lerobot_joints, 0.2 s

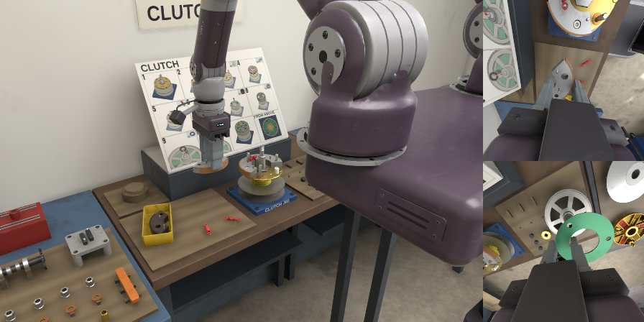R joints 11 37 33 86 0 24 2, 452 -264 152, -1 0 -100, -22 -97 0, 29. L joints -6 42 29 83 -1 26 -86, 483 147 148, 1 0 -100, -100 4 -1, 37. Torso joints 799. Base. Camera -197 532 532, 74 -51 -44, -57 -82 -1
{"right_j1.pos": 10.8, "right_j2.pos": 36.9, "right_j3.pos": 33.5, "right_j4.pos": 85.9, "right_j5.pos": 0.0, "right_j6.pos": 23.9, "right_j7.pos": 2.1, "right_grip.pos": 31, "left_j1.pos": -5.8, "left_j2.pos": 42.2, "left_j3.pos": 28.7, "left_j4.pos": 82.5, "left_j5.pos": -0.6, "left_j6.pos": 25.8, "left_j7.pos": -86.2, "left_grip.pos": 39, "t1.pos": 799.2, "forward.pos": 0.0, "left.pos": 0.0, "turn_left.pos": 0.0}

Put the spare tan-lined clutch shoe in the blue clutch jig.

{"right_j1.pos": 10.8, "right_j2.pos": 36.8, "right_j3.pos": 33.5, "right_j4.pos": 85.9, "right_j5.pos": -0.1, "right_j6.pos": 23.9, "right_j7.pos": 2.3, "right_grip.pos": 0, "left_j1.pos": -10.2, "left_j2.pos": 36.1, "left_j3.pos": 28.0, "left_j4.pos": 86.4, "left_j5.pos": -0.3, "left_j6.pos": 29.2, "left_j7.pos": -81.4, "left_grip.pos": 29, "t1.pos": 799.3, "forward.pos": 0.0, "left.pos": 0.0, "turn_left.pos": 0.0}
